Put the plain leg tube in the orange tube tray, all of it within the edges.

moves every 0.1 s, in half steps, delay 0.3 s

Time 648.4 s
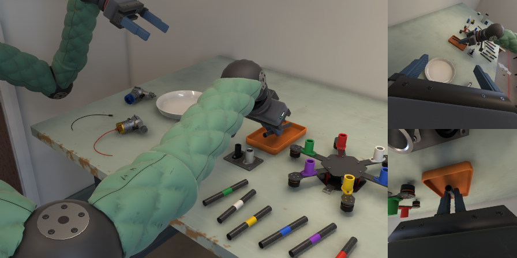C529 R548626468544576547427500568011e463586331 L478579514581548466467489406110e378644596

R498500498
R498500498498500502500
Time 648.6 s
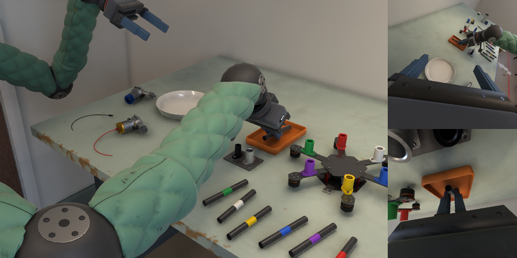C529 R548627468544576547427500568011e463587330 L478579514581548466467489406110e378644596

hold
R498500498498500502517
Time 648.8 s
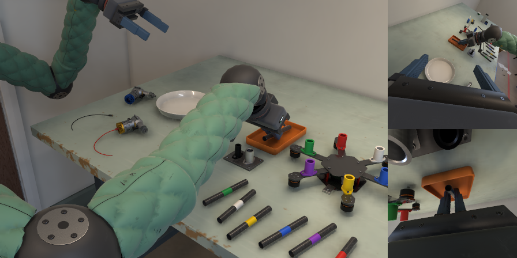C529 R548627468545576548427500568011e463587330 L478579514581548466467489406110e378645596

hold
R498500498496500503519
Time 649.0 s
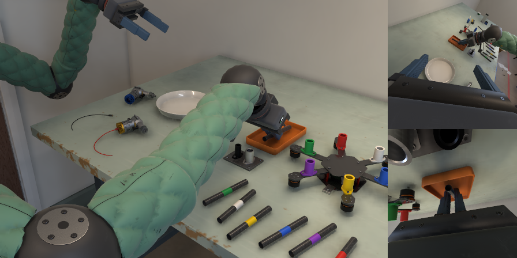C529 R548627468544576547427500568011e463587330 L478579514581548466467489406110e378645596

R498490498
R495476497500500502508
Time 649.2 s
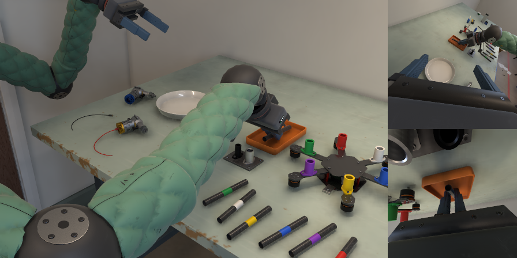C529 R548628468544576547427500568026e463587331 L478579514581548466467489406110e378645596

R493452491
R490432487500500500514
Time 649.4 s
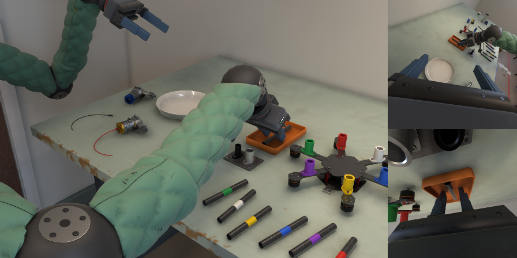C529 R548627468543577546427500568030e464586331 L478579514581548466467489406110e378645596

R486410486
R484404486500500500512
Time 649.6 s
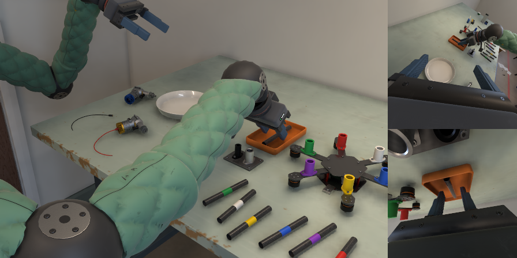C529 R548624467543577547427499568038e463585330 L478579514581548466467489406110e378644596

R484406484
R486416484500500500506
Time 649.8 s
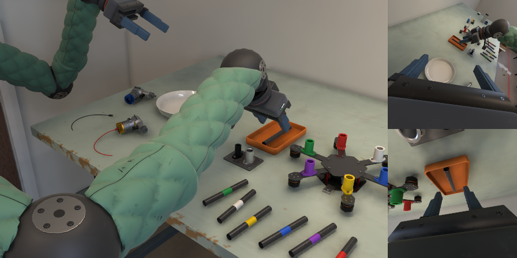C529 R546615466543577547427500568052e464580329 L478579514581548466467489406110e378644596

R490438485
R493458491
